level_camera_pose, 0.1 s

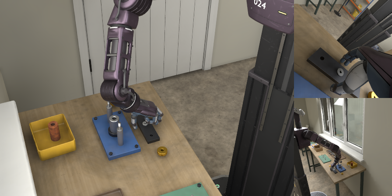R -7 922 943, 0 100 0, 93 0 38, 55, tips 12 6 104, 20 73 105, 6 73 105, -8 34 55, -18 33 50. Base. Camera 939, 0 65 76, 100 0 0
R498730486500600500593500538055t500500500i500500500m500500500r500500500l500500500 B500500500

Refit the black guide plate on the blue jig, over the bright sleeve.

R498731486500600500593500538055
